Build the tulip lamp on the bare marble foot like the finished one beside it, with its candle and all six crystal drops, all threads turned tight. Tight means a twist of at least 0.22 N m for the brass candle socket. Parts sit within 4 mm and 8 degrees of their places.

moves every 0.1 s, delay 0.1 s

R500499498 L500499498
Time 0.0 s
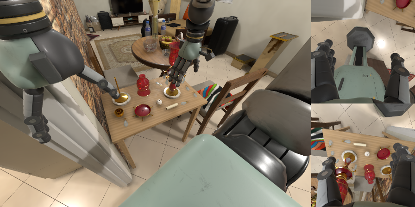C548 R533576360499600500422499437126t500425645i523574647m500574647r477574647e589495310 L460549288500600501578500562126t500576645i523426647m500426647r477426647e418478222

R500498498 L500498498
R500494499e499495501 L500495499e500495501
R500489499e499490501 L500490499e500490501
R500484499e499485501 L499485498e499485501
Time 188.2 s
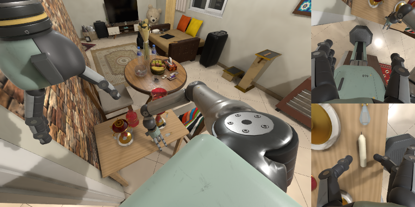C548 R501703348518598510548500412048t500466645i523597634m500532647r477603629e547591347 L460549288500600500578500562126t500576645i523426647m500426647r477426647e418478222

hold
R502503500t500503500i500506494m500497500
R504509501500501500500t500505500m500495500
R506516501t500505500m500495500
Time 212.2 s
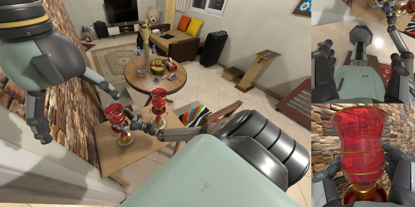C548 R442645351408463514515500599092t500444645i523549647m500553647r477548647e566625313 L460549288500600500578500562126t500576645i523426647m500426647r477426647e417478223

Rt500494503i500534495m500504502r500530497
Rt500484501i500540491m500516501r500543489
Rt500481499i500534488m500513500r500540483
Rt500487498i500519490m500513498r500523487
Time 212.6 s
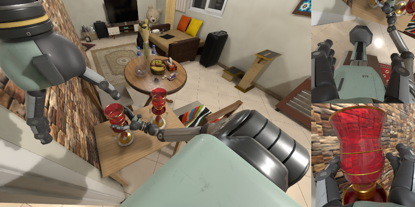C548 R442645351408463514515500599113t500435647i523584642m500565649r477584642e566625313 L460549288500600500578500562126t500576645i523426647m500426647r477426647e417478223

Ri500512491r500513490
Rt500497499i500510492
Rt500498499
hold
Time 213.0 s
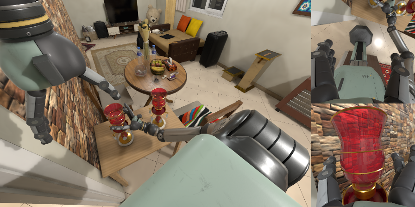C548 R442645351408463514515500599126t500425646i523601631m500573647r477602630e566625313 L460549288500600500578500562126t500576645i523426647m500426647r477426647e417478223

R502500498t500503500i500501499m500496500
R505500498t500507500m500493500
R512501497t500509500m500491500
R519503495t500510499m500490499
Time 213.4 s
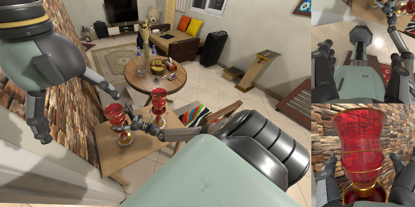C548 R443646351408463514515500599120t500430646i523602629m500568647r477602629e567625313 L460549288500600500578500562126t500576645i523426647m500426647r477426647e418478223

R526505494503501498500t500509499m500490499
R530507495508503494500t500508499m500490499
R532508495515505489500t500506499m500490500
R532509496522507484500t500506500m500489501
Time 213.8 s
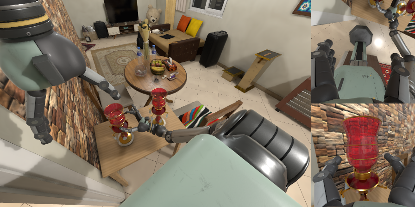C548 R455649349406468514518491598097t500440645i523603629m500555646r477602629e576622312 L460549288500600500578500562126t500576645i523426647m500426647r477426647e417478223

R533511497529507479500t500507500m500489498e532462521
R533512496534505476500t500508500m500488493
R532511497536503475500t500509500m500489488
R531511497536500474500t500509499m500490487
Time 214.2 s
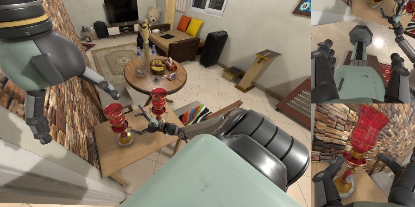C548 R469654348401492515517444581074t500448645i523603629m500539642r477602629e589606319 L460549288500600500578500562126t500576645i523426647m500426647r477426647e417478222

R532511497536497474500t500509495m500496493
R533510497536494474500t500509492m500496496
R532511497535491475500t500509489m500496498
R532511498535488475500t500509488
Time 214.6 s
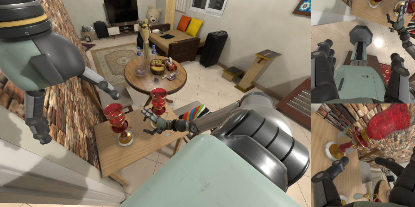C548 R483660347404523515485410541055t500459640i523603629m500532632r477602629e599587325 L460549288500600500578500562126t500576645i523426647m500426647r477426647e417478222

R530512497534485475500t500508493m500501500
R530514496533483474500t500505500i500497502m500491496r500498502
R528515495531480475500t500497503i500500501m500499500r500500501
R527516495529477476500t500499498
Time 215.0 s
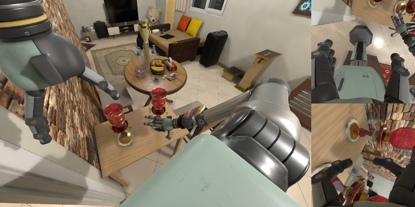C548 R496667346415551514448416488040t500468631i523601630m500526629r477602629e604572326 L460549288500600500578500562126t500576645i523426647m500426647r477426647e417478222

R527518496527475476500t500502497
R525519497526473476500t500505498i500498501m500492497r500498502
R523521498524471476500t500510497i500494505m500482492r500495504
R520523500521469476500t500500499i500501499m500503500r500500499
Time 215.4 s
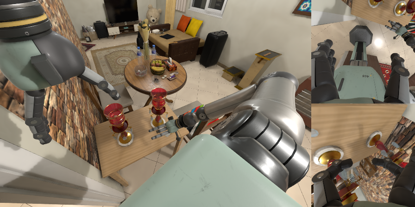C548 R508676345433574510438453437036t500470630i523601631m500523629r477602630e605566327 L459549288500600500578500562126t500576645i523426647m500426647r477426647e417478222

R517526502519467476500t500499499m500508503r500502498
R514527504517466477500t500497500m500511504
R514529504514464478500t500498500
R514528504511463478500
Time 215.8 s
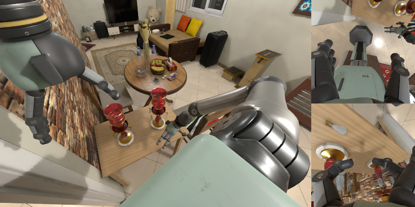C548 R516689346458591506469492405039t500470629i523602629m500527630r477602629e602572329 L459549288500600500578500562126t500576645i523426647m500426647r477426647e417478222

R513528505508463478500
R512528505505463479500e468529514
R508526506503466481500
R504521508501471485500
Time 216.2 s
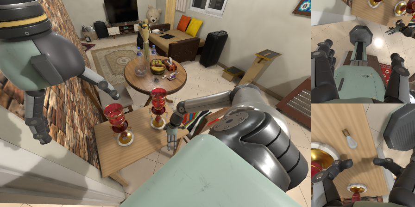C548 R522702349486599501524505403041t500469629i523602629m500528630r477603629e591584333 L460549288500600500578500562126t500576645i523426647m500426647r477426647e417478222

R501515506500481490500
R499509504500490494500
R499505502500496497500
hold
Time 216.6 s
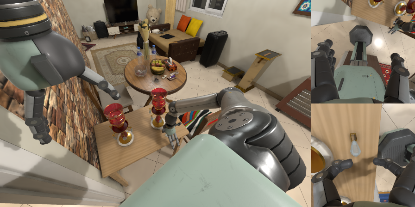C548 R523708352499600500548500412041t500469629i523602629m500528630r477603629e581591336 L460549288500600500578500562126t500576645i523426647m500426647r477426647e417478222

R500499499
hold
Rt500502500
R500501501m500499500
R499503503
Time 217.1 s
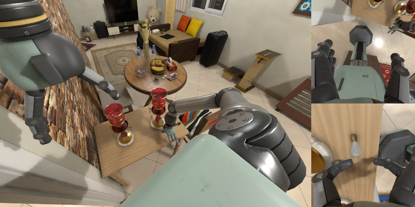C548 R523708352500600500548500412041t500470629i523602629m500528630r477603629e580592337 L460549288500600500578500562126t500576645i523426647m500426647r477426647e417478222

R499507506500501500500
R498512509500502500500
R498514507500502500500
R499512504
